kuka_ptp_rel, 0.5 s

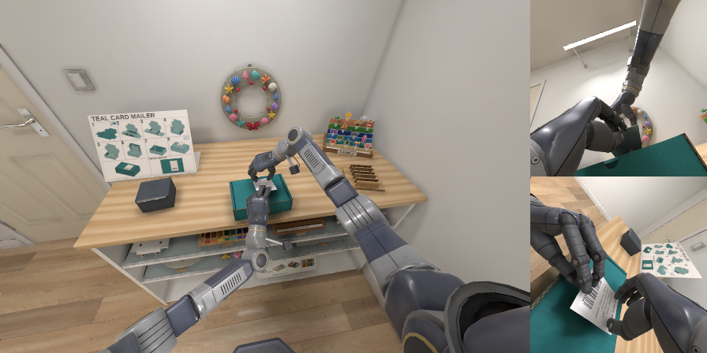R joints 13 68 -41 40 73 -77 -81, 669 -87 915, 24 3 -97, 4 100 4, 36, tips 15 21 124, 21 72 125, 4 72 125, -12 73 122, -27 75 109. L joints -2 27 -62 60 67 58 -38, 585 -94 926, 93 -34 -16, -20 -9 -97, 0, tips 14 -42 124, 23 -52 125, 5 -53 125, -10 -43 56, -22 -42 51. Torso joints 560. Base. Camera 117 -14 1428, 73 -11 -67, -15 -99 0

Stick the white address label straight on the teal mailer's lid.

R: PTP_REL {A1 -0.38, A2 -1.46, A3 0.12, A4 -1.30, A5 -0.31, A6 1.48, A7 -1.80}
R: GRIP(36.0)
L: PTP_REL {A1 -0.15, A2 0.19, A3 0.08, A4 -0.33, A5 0.12, A6 0.00, A7 0.17}
L: GRIP(0.4)
